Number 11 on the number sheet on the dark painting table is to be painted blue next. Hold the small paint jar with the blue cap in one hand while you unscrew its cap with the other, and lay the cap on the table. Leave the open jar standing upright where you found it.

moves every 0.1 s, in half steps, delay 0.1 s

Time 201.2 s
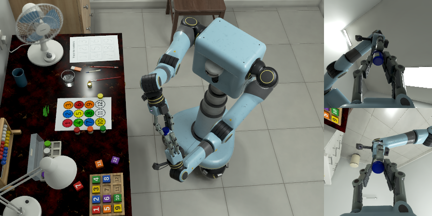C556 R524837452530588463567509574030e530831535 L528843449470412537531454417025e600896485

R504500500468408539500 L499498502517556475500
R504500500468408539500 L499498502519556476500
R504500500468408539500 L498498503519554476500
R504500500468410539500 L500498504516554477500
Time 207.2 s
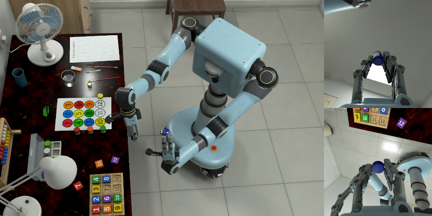C556 R490872462517595474483529594030e518851539 L528843448488402514496486401025e595897493

R457576530516534500500 L502498501506468513500
R457576533516534500500 L502498501502466508500
R459574534515534502500 L502498501500466504500
R461576537515532502500 L502498501498466503500
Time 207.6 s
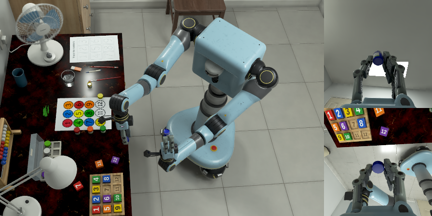C556 R480889468510598481508518598030e516861541 L528843448491401509522489403025e594897495

R462576540515532502500 L499498502495466504500
R463580543515534502500 L499500502495466504500
R464582544516534505500 L502498501498466503500
R469586544516532505500 L502498501498466503500
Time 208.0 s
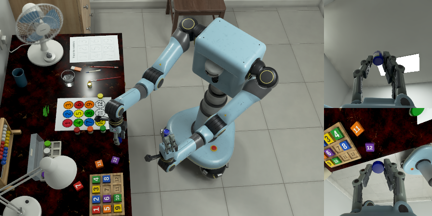C556 R472907477505599491533507594030e514872545 L528843448491401510547487413025e594897494

R472590544514528504500 L502498501498466503500
R477592538511524504500 L500500500498464503500
R483588532509518505500 L499500502495464504500
R490570520505510503500 L502498501495466504500
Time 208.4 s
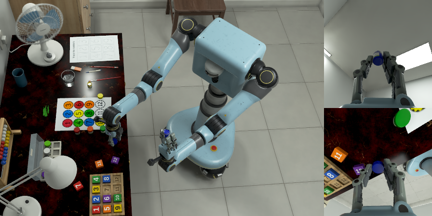C556 R467927486501600499549500587030e514882549 L528843448491401510569487429025e593896494

R498552508502504501500 L502498501498466503500
R501534503 L502498501498466503500
R503524502 L502498501498468503500
R502512501 L500498500498480503500
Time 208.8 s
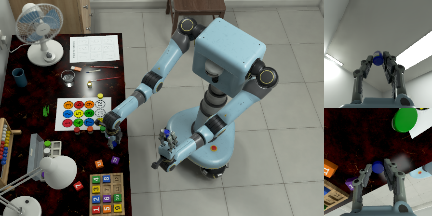C556 R466935487500600500551500586030e514885550 L528843448491401510585487449025e594897494

hold
hold
L500500500
R502504501500500500520
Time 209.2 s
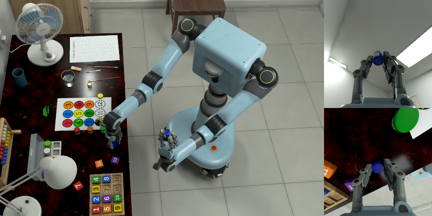C556 R466935487500600500551500586030e514885550 L528843448492401510587488452025e593896494

hold
hold
hold
hold
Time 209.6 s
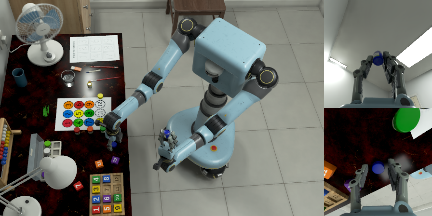C556 R466936487500600500551500586050e515885550 L528843448492401510587488452025e593896494

hold
hold
R501476498 L501498503499484502500
R500450496 L502498501498470503500
